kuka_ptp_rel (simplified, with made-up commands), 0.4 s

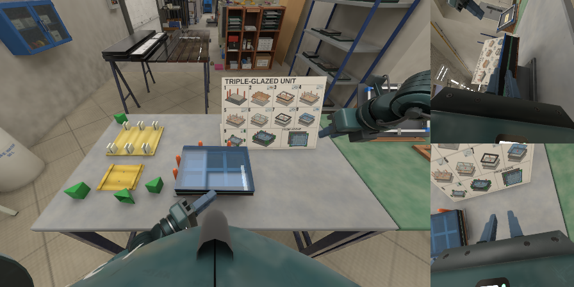R joints 83 81 -75 127 -109 74 48, 448 -329 251, 53 1 -85, 0 -100 -1, 24. L joints -14 35 -42 123 -142 -3 -114, 329 10 107, 65 -76 1, 1 0 -100, 14. Torso joints 468. Base. Head 0 45. Camera 111 0 548, 71 0 -71, 0 -100 0

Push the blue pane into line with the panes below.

L: PTP_REL {A1 -0.48, A2 0.01, A3 0.11, A4 0.31, A5 -0.14, A6 0.01, A7 -0.16}
